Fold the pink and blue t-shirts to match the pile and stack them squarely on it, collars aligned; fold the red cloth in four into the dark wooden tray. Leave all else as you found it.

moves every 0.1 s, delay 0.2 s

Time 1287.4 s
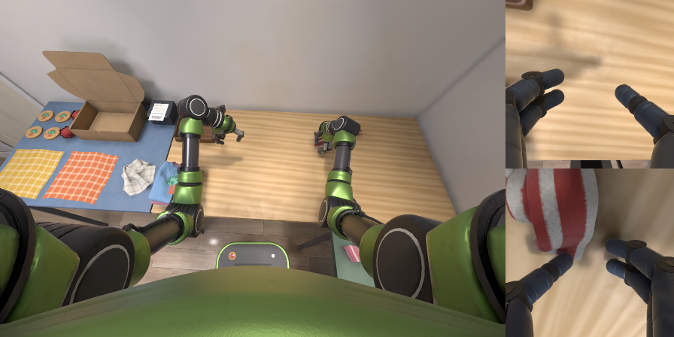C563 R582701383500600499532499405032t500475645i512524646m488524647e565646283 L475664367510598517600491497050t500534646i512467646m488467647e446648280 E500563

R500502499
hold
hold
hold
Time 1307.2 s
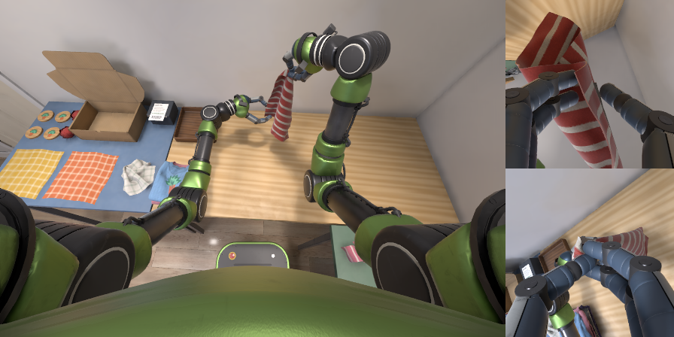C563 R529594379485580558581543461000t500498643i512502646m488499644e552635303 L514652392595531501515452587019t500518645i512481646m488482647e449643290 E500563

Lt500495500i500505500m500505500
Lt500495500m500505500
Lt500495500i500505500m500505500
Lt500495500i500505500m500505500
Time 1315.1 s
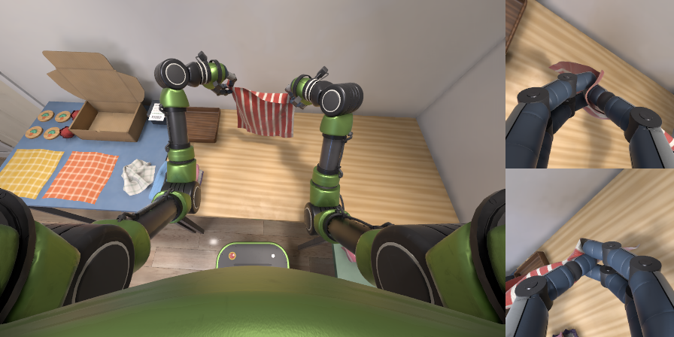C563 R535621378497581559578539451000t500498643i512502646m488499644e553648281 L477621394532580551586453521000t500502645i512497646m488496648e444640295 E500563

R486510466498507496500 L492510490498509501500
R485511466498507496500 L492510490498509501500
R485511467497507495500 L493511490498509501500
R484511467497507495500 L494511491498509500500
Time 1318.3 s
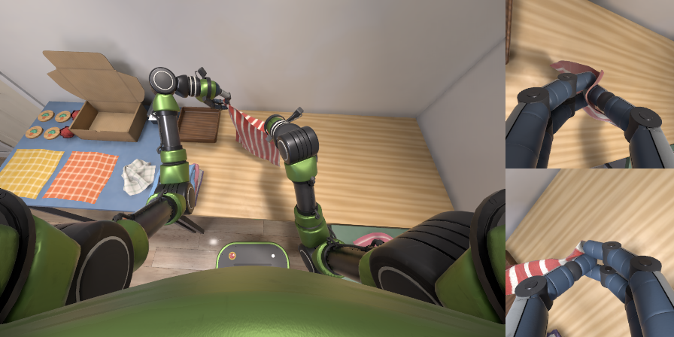C563 R524636353519583552570525434000t500498643i512502646m488499644e550654257 L473636388542583536589455501000t500502645i512497646m488496648e440641294 E500563

R517528523498500502500 L518528523497500503500
R519528524497500503500 L518527525497500503500
R519527525497500503500 L519526525497500503500
R520526526497500503500 L519525526497500502500
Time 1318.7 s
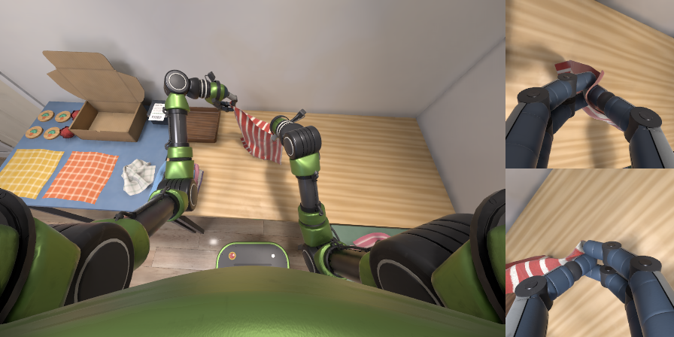C563 R528645360517585550570525433000t500498643i512502646m488499644e551654255 L478645395541585533590456502000t500502645i512497646m488496648e442639297 E500563

R519526527497500502500 L520526525497500502500
R520526526497500502500 L520526526497499503500
R519526526496500503500 L519526525496500503500
R519526526496500503500 L519525525496500503500
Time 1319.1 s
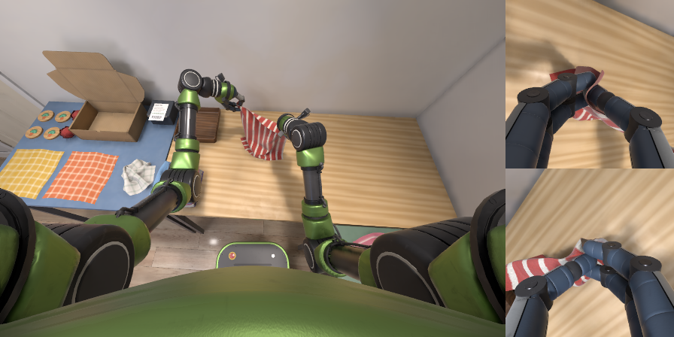C563 R534654369515588546569524432000t500498643i512503646m488499644e552654258 L484654404538588529591459504000t500502645i512497646m488496647e445635302 E500563

R519525526496500503500 L518525525496500503500
R519525525496500503500 L519525525496500503500
R517521522497501503500 L516521521497500503500
R513517517497500502500 L513516516498500503500
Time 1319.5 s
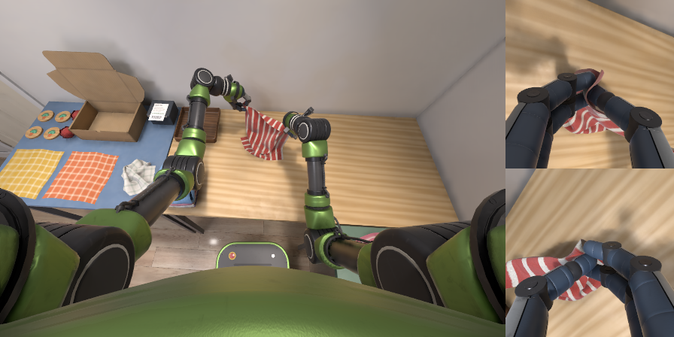C563 R540663377512590542569523431000t500499643i512503646m488499644e553653263 L490663412535590525592462506000t500502645i512497646m488496647e448628310 E500563

R507510510 L508509509
hold
R501500500
hold
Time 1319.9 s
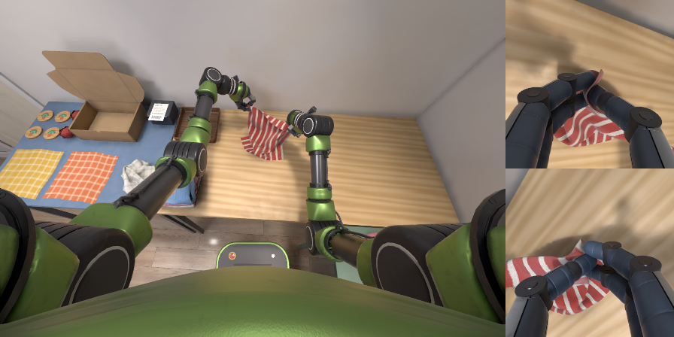C563 R544668383510592538568522430000t500499643i512503646m488499644e553652268 L494668418533592522593465507000t500502645i512497646m488496647e451620317 E500563

hold
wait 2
R498494497501500500500 L497494496500499499500
R495487494 L494487493501499499500
R492478490503500499500 L490478488502499498500
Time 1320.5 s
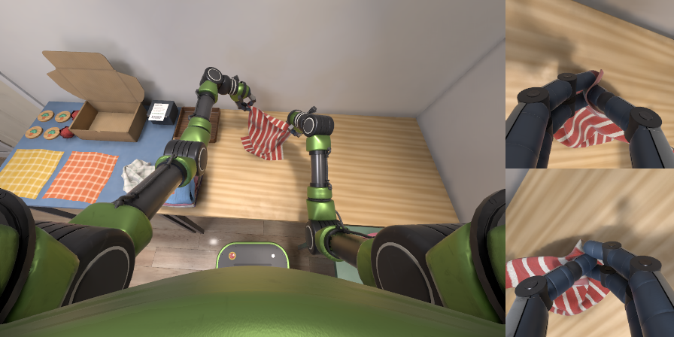C563 R544669383510592539568522430000t500499643i512503646m488499644e554652268 L494668418533592522593465507000t500502645i512497646m488496647e451620318 E500563

R489471487504499498500 L486472485503499498500
R488468484504499497500 L484469482504498497500
R486468482504499497500 L483468480504498497500
R486469481504499497500 L483468479504498497500
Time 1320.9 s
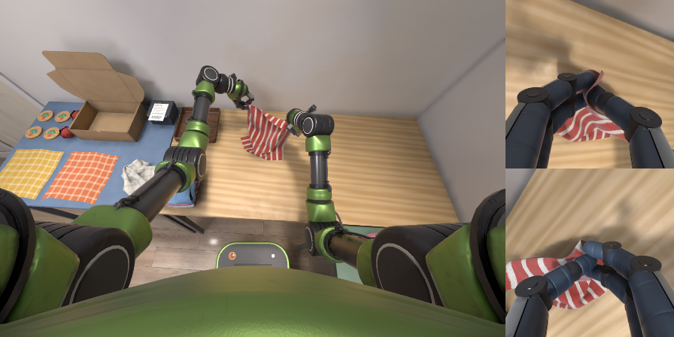C563 R542663381510591541569523431000t500499643i512503646m488499644e553652267 L492663415534591524593464507000t500502645i512497646m488496647e449624314 E500563

R486470480504499497500 L483469479504499497500
R485470480504499497500 L483471478504499497500
R485471479504499497500 L483472477504499497500
R484473477504499498500 L482473476504499497500
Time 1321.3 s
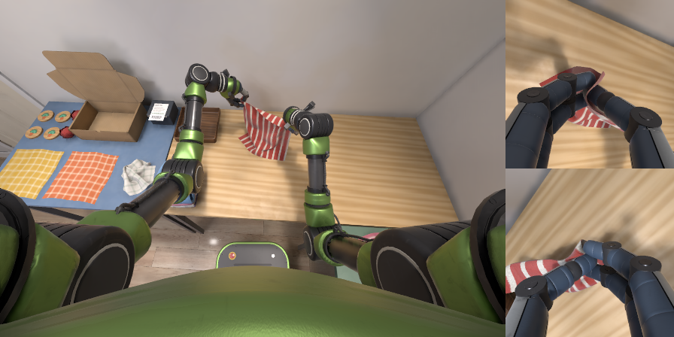C563 R538653376513588545570524433000t500499643i512503646m488499644e552653265 L486653410536588530591460508000t500502645i512497646m488496647e447631308 E500563

R484474476504500498500 L482474475504500497500
R483475474504500498500 L482475473504500497500
R483476473504500497500 L482475473
R482477471503500497500 L482477471503500498500
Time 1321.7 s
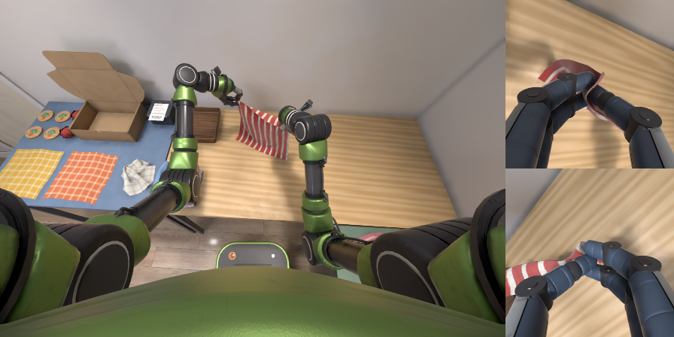C563 R533644369515586549572525435000t500499643i512503646m488499644e551653262 L481644402538586534590457507000t500502645i512497646m488496647e444636302 E500563

R482478470503500497500 L481477471504500498500
R482479469503500497500 L482479469504500497500
R482480469504500498500 L481480470504500497500
R484483472503500498500 L484483473
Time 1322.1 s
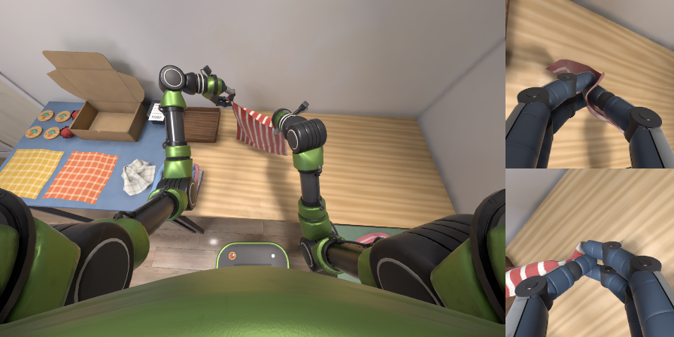C563 R528637360517583553572526436000t500498643i512502646m488499644e550654259 L475637394541583538589454505000t500502645i512497646m488496648e441640296 E500563

R487487477503500499500 L487487478502500498500
R492492485 L493492486
hold
hold
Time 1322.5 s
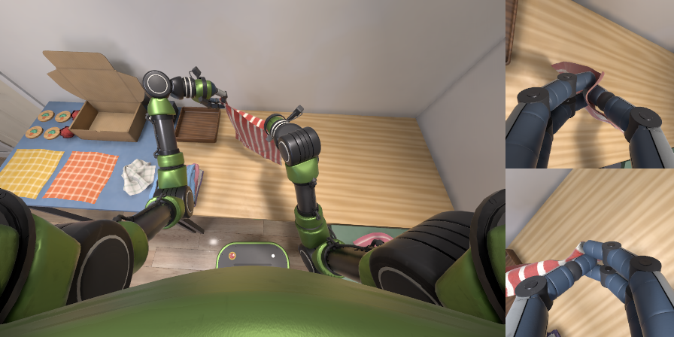C563 R522631352519581556573526437000t500498643i512502646m488499644e550654256 L470631386543581541588452503000t500502645i512497646m488496648e439643291 E500563

hold
hold
B497500500
B486502500
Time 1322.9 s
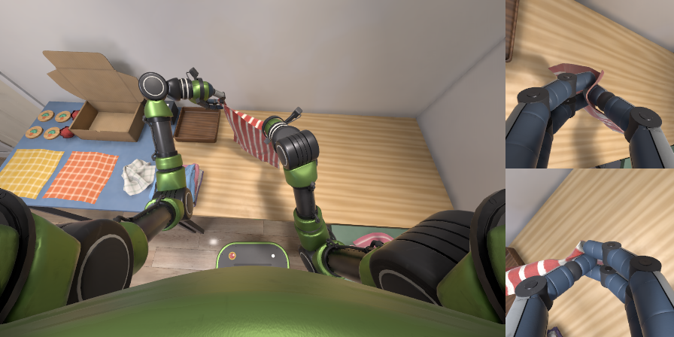C563 R521630350519580556573527437000t500498643i512502646m488499644e550654255 L469630384543580541587451503000t500502645i512497646m488496648e438643290 E500563

B472505500
B461506500
B462506500
L499497495501500500500 B474504501
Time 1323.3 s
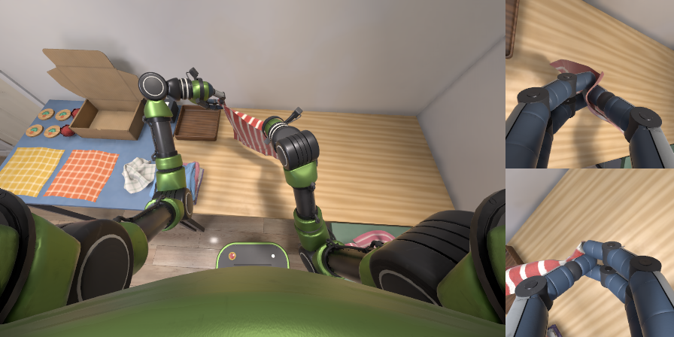C563 R521631349519581556573526437000t500498643i512502646m488499644e549654252 L468631383543581540587451503000t500502645i512497646m488496648e438643287 E500563

hold
hold
hold
hold
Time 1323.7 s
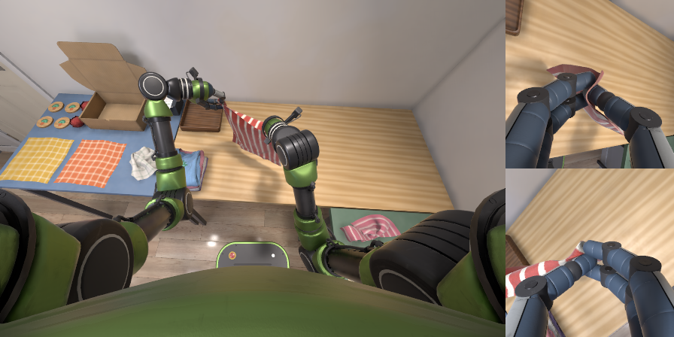C562 R522629352519580557573527437000t500499643i512502646m488499644e550654260 L469629386544580542587451502000t500502645i512497646m488496648e439644295 E500563

hold
hold
hold
hold
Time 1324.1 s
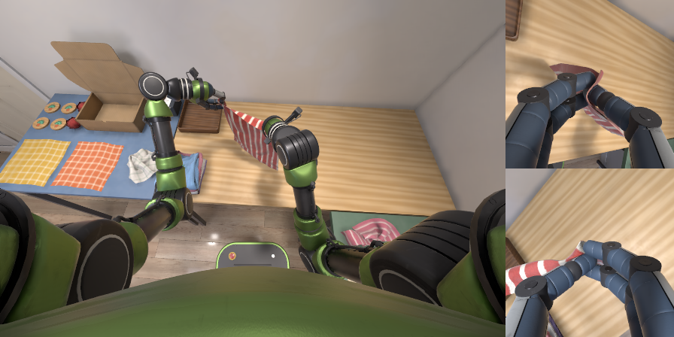C563 R521631349519580556573526437000t500499643i512502646m488499644e549654254 L469631383543580541587451503000t500502645i512497646m488496648e438643288 E500563

hold
hold
hold
hold
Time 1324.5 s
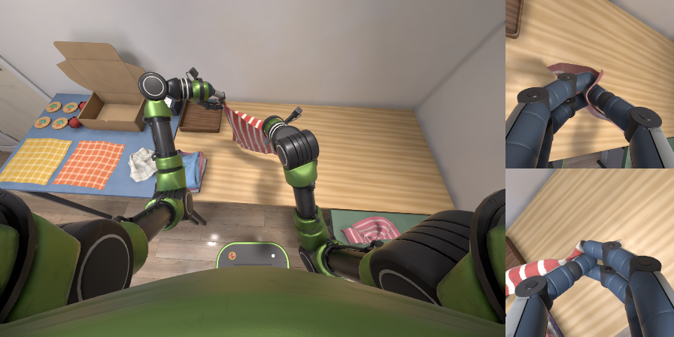C563 R521630350519580556573527437000t500499643i512502646m488499644e550654256 L469630384543580541587451503000t500502645i512497646m488496648e438643290 E500563

hold
hold
hold
hold
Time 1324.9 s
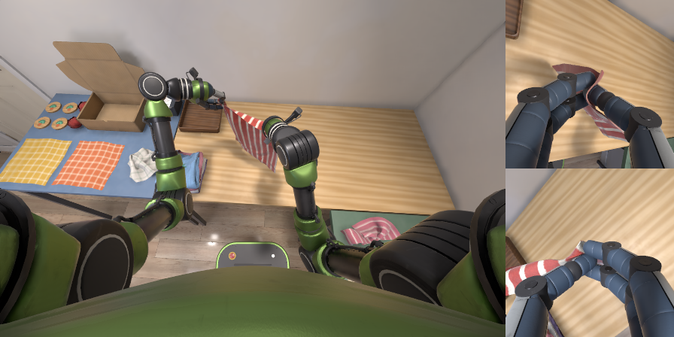C563 R521630350519580557573527437000t500499643i512502646m488499644e550654256 L469630384543580541587451503000t500502645i512497646m488496648e438643290 E500563

hold
hold
hold
hold
